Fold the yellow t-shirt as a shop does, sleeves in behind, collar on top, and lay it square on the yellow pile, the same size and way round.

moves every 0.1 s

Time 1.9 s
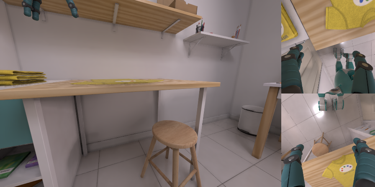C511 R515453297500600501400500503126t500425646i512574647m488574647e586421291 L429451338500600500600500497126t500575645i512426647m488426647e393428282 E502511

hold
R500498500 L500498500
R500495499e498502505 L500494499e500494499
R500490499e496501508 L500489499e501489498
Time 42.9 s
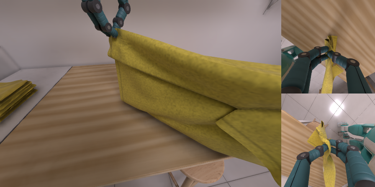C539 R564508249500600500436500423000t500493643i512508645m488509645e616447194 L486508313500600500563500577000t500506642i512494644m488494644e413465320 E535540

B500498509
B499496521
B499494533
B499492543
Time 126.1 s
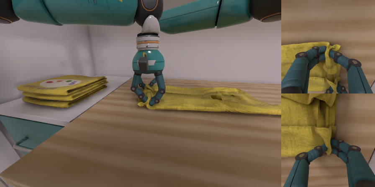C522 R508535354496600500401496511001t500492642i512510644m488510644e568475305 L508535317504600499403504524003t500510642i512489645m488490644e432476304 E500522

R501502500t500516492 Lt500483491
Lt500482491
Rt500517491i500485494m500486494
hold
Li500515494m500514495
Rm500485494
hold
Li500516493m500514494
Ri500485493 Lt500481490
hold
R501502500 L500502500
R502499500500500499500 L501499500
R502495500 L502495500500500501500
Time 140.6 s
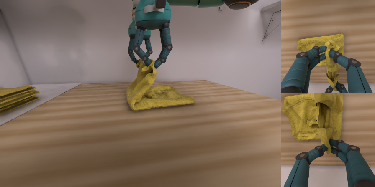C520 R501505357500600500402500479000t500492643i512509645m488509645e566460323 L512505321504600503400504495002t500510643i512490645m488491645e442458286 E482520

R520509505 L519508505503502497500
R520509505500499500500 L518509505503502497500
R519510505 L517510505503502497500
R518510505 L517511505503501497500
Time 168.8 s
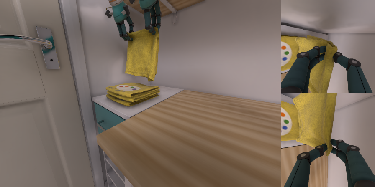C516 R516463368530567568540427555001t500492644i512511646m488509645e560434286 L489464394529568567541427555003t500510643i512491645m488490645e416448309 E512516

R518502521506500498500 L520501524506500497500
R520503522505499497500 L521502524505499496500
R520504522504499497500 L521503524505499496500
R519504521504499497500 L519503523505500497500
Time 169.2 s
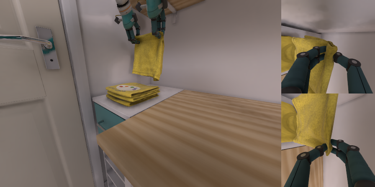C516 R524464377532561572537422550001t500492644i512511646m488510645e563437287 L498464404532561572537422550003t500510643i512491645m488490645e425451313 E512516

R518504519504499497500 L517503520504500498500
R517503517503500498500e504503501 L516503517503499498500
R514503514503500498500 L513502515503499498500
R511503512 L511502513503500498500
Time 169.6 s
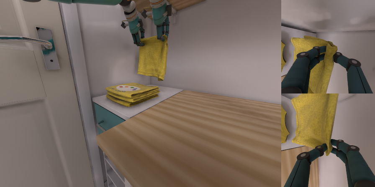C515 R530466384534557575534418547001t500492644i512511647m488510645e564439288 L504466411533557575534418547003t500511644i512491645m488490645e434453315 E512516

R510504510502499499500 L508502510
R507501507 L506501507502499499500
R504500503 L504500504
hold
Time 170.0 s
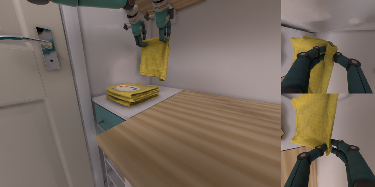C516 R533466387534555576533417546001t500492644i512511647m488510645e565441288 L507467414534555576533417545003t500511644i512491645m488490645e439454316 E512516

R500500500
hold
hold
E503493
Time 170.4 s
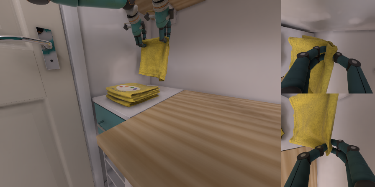C515 R533466387534556576533417546001t500492644i512511647m488510645e565441288 L507466414534555576533417545003t500511644i512491645m488490645e439454316 E512516

E509475
E515456
E517451
E512464
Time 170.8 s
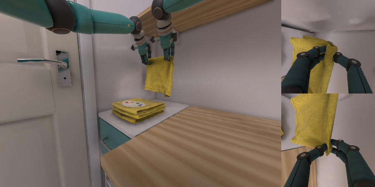C506 R542470386538556574536417544001t500492644i512511647m488510645e568445285 L517470414538555574536417543003t500511644i512491645m488490645e444458320 E515506

hold
hold
hold
hold
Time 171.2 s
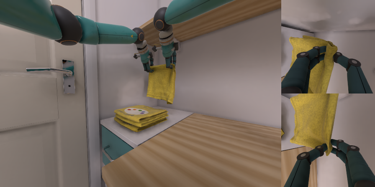C504 R544471386539556574536417543001t500492644i512511647m488510645e569446285 L520471414539555574536417543003t500511644i512491645m488490645e445459321 E516504

hold
hold
hold
Le498495499
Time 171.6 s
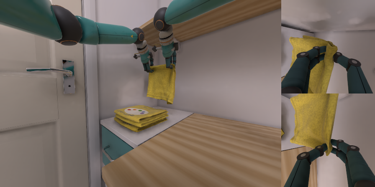C504 R544471386539556574536417543001t500492644i512511647m488510645e569446285 L520472414539555574536417543003t500511644i512491645m488490645e445459321 E516504

Le498490498
Re501498499 Le498486497
Le499485496
Le500486496
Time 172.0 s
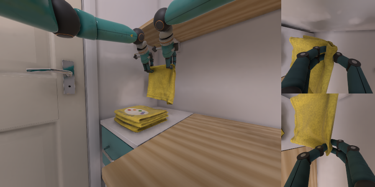C504 R544472386539556574536417543001t500492644i512511647m488510645e569446285 L520472414539555574536417543003t500511644i512491645m488490645e444454320 E516504

Le500485495
L499500500e501485496
L499499500e501485495
L499500500499500500500e503488496
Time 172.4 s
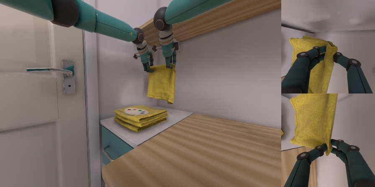C504 R544471386539555574536417543001t500492644i512511647m488510645e569446285 L520471414539555574536417543003t500511644i512491645m488490645e445447318 E516504

Le502493497
hold
hold
hold
hold
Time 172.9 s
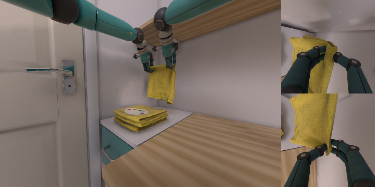C504 R544471386539556574536417543001t500492644i512511647m488510645e569446285 L520471414539555574536417543003t500511644i512491645m488490645e445446317 E516504

R500502499 L500503501
R500505499 L500506500
R501509499 L500509500
R501510499 L500510500
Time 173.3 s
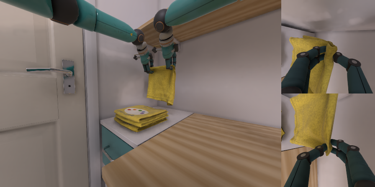C504 R544474385539556574536417543001t500492644i512511647m488510645e570447285 L520474414539555574536417543003t500511644i512491645m488490645e445446317 E516504

R501512499 L500513499
R500514498 L499515499500500501500
R500516498499500500500 L499516499499500501500
R500516498499501501500 L500516498
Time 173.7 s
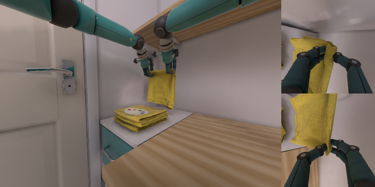C504 R544480385539556573536418544001t500492644i512511647m488510645e572450286 L520480414538556573537418544003t500511644i512491645m488490645e444448318 E516504

R498516497499500501500 L499516497499500501500
R497515495499500501500e502501500 L497515496
R495513494498500501500e501502500 L494514495498500501500
R493511492498500502500e502502500 L492513493498500501500
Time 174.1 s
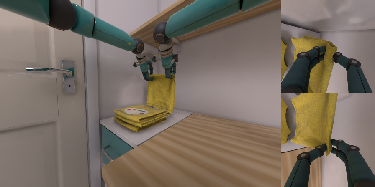C504 R543486383538558572538419545001t500492644i512511647m488510645e572451286 L519486412538558572538419545003t500511644i512491645m488490645e442449318 E516504

R491511491498500502500 L491510491498500502500
R491508490498500502500 L490508490498500502500
R488507489497500502500 L488507489497500502500
R487505488497500502500 L487506488497500502500
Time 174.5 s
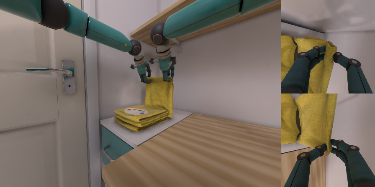C504 R538491379536562570540422548001t500492644i512511647m488510645e572452286 L514491407536562570540422548003t500510643i512491645m488490645e436449318 E516504

R486505486497500502500 L486505487497500503500e487493496
R486505486497500503500 L486506487497500503500e485493494
R486506486497500503500 L486506487497500502500e485495495
R486507487497500503500 L486507487497500502500
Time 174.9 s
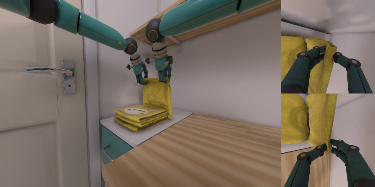C504 R532493373534566567543426551001t500492644i512511646m488509645e571452287 L508493402534566567543425551003t500510643i512491645m488490645e430446316 E516504

R486508487497500502500 L486508487496500503500
R486509487497500503500 L486509487496500503500
R487509487497500503500 L487509488497500503500
R488510487497500503500e498499500 L487509488497500503500
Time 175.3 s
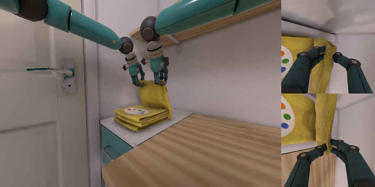C504 R526497367531570564546430555001t500492644i512511646m488509645e570453287 L502497396531570564546430554003t500510643i512491645m488489645e425445314 E516504

R488510488497500503500e497501501 L488509488497500503500
R489508489497500502500e497502501 L489509489497500502500m500516493
R490508491497500502500 L490509491497500502500
R492507493498500502500 L492507493498500502500
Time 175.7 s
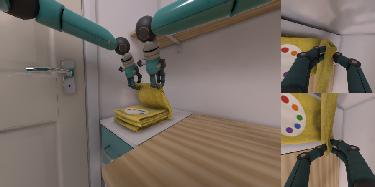C504 R521501363529574561548434558001t500492644i512511646m488509645e569454287 L497501391529574561548434557003t500510643i512491645m488489645e420445313 E516504

R494507494 L494506495498500502500
R496504495499500501500 L496504496
hold
hold
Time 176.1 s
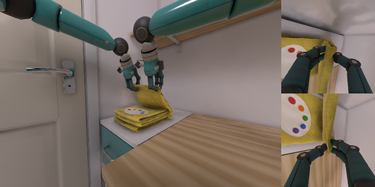C504 R519503361527575560549436559001t500492644i512511646m488509645e569455288 L495503389527575560550436558003t500510643i512491645m488489645e419445312 E516504

hold
L500500500
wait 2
R498501498499500500500 L498501499499500500500
R496503496498500501500 L496503497498500501500
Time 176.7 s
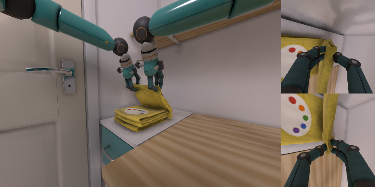C504 R519504360527576559550436559001t500492644i512511646m488509645e568455288 L495503389527576559550436559003t500510643i512491645m488489645e419445312 E516504

R494506494498501502500 L493506494498501502500
R492508492497501502500 L492508493497501502500
R490509491497501502500 L490509491496501502500
R489509490496502503500 L490510491496502503500
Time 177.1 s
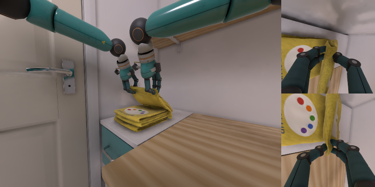C504 R515507357526579555553441561001t500492644i512511646m488509645e567456288 L491507385526580555553441561003t500510643i512491645m488489645e416446311 E516504

R489510490496502503500 L489511490496502503500
R490510490496501503500 L489511490496501503500
R489510490496501503500 L489510490496501503500
R489510490496502503500 L490510490496502503500
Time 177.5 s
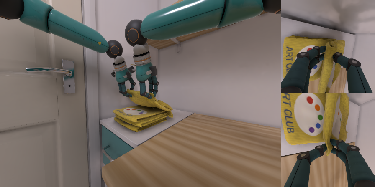C504 R511512352523584549557447563001t500492644i512511646m488509645e565459289 L487512381523584550557447563003t500510643i512491645m488489645e413447310 E516504

R489510490496502503500 L489511490496502503500
R490510490495502503500 L489511491495502503500
R490511490495502503500e494503501 L490510491495502503500e495499497
R490511491496502503500 L490510491495502502500i500516493e495499497
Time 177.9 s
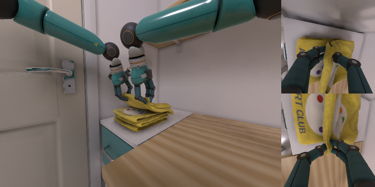C504 R506517348521588543561454565001t500492644i512511646m488509645e562461290 L482517377521588543561454565003t500510643i512491645m488489645e411447309 E516504

R491509491496501502500 L491509491496502502500
R491509492496501502500 L492509492496501502500
R493507494497501502500 L494507494497501502500
R496504496498501501500 L495505496498501502500
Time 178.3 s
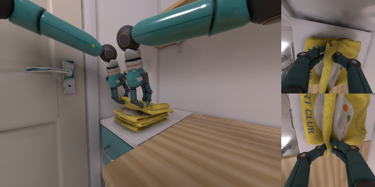C504 R503520345519590538563459566001t500492644i512511646m488509645e560463290 L479520373519590538563459566003t500510643i512490645m488489646e409448309 E516504

hold
R500501499
hold
R500500500
hold
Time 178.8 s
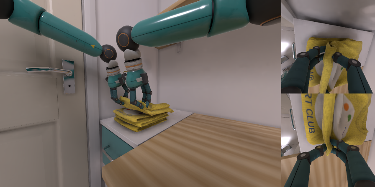C504 R502520344520591538563459566001t500492644i512511646m488509645e559464290 L478521373519591538564459566003t500510643i512490645m488489646e409448309 E516504

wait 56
R499501499 L499500499
R498501498 L498501499
R496502498500501500500 L496502499501501499500
R495502498501501499500 L495502498
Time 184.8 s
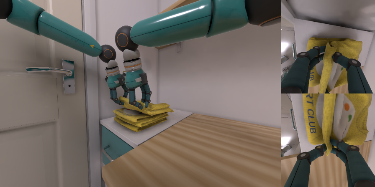C504 R502521344520591538564459565001t500492644i512511646m488509645e558464290 L478521373520590538564459565003t500510643i512490645m488489646e407448308 E516504

R494502497 L495502498501501499500
R495502497501501499500 L495503498
R495502498501501499500 L495503498501501499500
R494502498 L495502498
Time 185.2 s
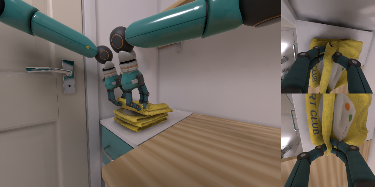C504 R499522343522589539564457564001t500492644i512511646m488509645e556464290 L476522372521589539564457564003t500510643i512490645m488489646e405449306 E516504

R494502497501500499500 L495502498501500499500
R495502497501501499500 L496503498501501499500
R496502497501501499500 L496502499500501499500
R497502498 L497501499
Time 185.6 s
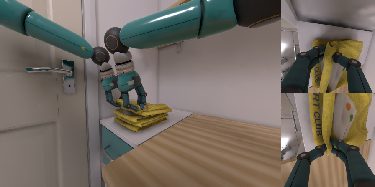C504 R497523342523589540564455563001t500492644i512511646m488509645e553465290 L474523371523589540564455563003t500510643i512490645m488489645e402449305 E516504

hold
R500500500
hold
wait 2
R499501500502499499500 L499501500503499499500
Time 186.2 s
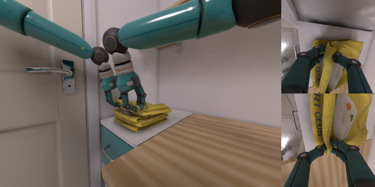C504 R497523342524589540564455562001t500492644i512511646m488509645e553465290 L473523371523589540564455563003t500510643i512490645m488489645e402450305 E516504

R499502500504499499500 L499502500505499499500
R499502499505498499500 L498503500505499499500
R500502500506498499500 L498503500505498498500
R500502500505499498500 L499503499505498498500
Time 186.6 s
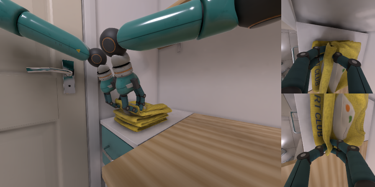C504 R496524342524585547561449561001t500492644i512511646m488509645e553465290 L473524371524585547561449560003t500510643i512491645m488489645e400450304 E516504

R499502500504499499500 L499502499505499499500
R499501500503499499500
hold
hold
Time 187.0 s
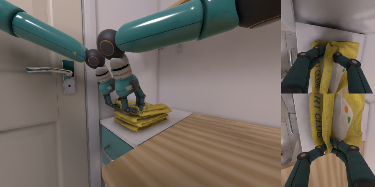C504 R496524342525582551560445559001t500492644i512511646m488509645e553465290 L473524371524583551560446559003t500510643i512491645m488489645e399451303 E516504

hold
Rt500520489i500482491m500485493 L500500501500500499500t500481490i500515493m500515493
Rt500510494i500490495m500492496 Lt500490495i500508496m500509496
Rt500497500i500500499m500502500 Lt500502500i500498500m500499500
Rt500491501i500506500m500507501 Lt500507502i500493501m500494501
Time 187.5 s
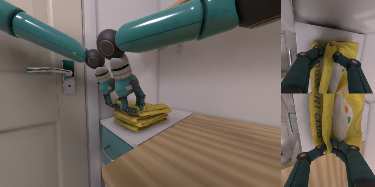C504 R496524342525582551560445559003t500491644i512511646m488510645e553465290 L473524371525582551560445559005t500511643i512490645m488489646e398451303 E516504

Rt500490502m500508502 Lt500508502i500492501m500494501
Rt500491502i500506501m500507502 Lt500507502i500493501m500495501
Rt500496501i500503500m500503500 Lt500505502i500497501
Rt500499500i500501500 Lt500501500i500500501m500499500
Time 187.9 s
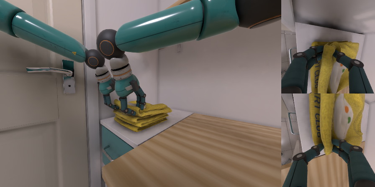C504 R496524342525582551560445559020t500481646i512518647m488517647e553465290 L473524371525582551560445559021t500520646i512482647m488482647e398451303 E516504

Rt500499500i500502500m500502500 Lt500502500i500499500m500498500
Rm500502500 L500500499
R499500499t500496500i500505500m500505500 L500499499t500504500i500496500m500496500
R499499498i500504500 L500498499500499501500i500496500
R499498498501499501500t500494500i500506500m500506500 L499498498t500505500i500494500m500495500
